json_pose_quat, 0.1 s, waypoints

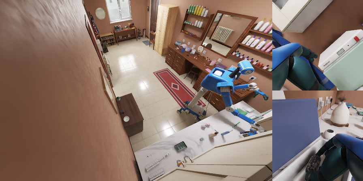R 709 -468 52, 53 -22 -82, -38 -93 1, 30, tips 14 15 125, 15 75 125, 6 45 63. L 552 119 287, 51 -19 -84, -79 29 -54, 96, tips 15 12 123, 21 -106 124, 4 -106 125. Base. Camera -155 -1753 1570, -49 40 -77, 69 72 -6
{"right": {"position": [0.709, -0.468, 0.052], "rotation": [0.060, 0.936, -0.183, 0.293], "gripper": 0.030, "thumb": [0.014, 0.015, 0.125], "index": [0.015, 0.075, 0.125], "middle": [0.006, 0.045, 0.063]}, "left": {"position": [0.552, 0.119, 0.287], "rotation": [0.163, -0.551, 0.785, -0.232], "gripper": 0.096, "thumb": [0.015, 0.012, 0.123], "index": [0.021, -0.106, 0.124], "middle": [0.004, -0.106, 0.125]}, "base": [0.000, 0.000, 0.000]}

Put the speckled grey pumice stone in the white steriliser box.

{"right": {"position": [0.709, -0.467, 0.039], "rotation": [0.060, 0.937, -0.182, 0.294], "gripper": 0.015, "thumb": [0.015, 0.029, 0.123], "index": [0.016, 0.061, 0.122], "middle": [0.007, 0.045, 0.063]}, "left": {"position": [0.551, 0.120, 0.287], "rotation": [0.161, -0.552, 0.785, -0.230], "thumb": [0.015, 0.013, 0.123]}, "base": [0.001, 0.000, 0.000]}
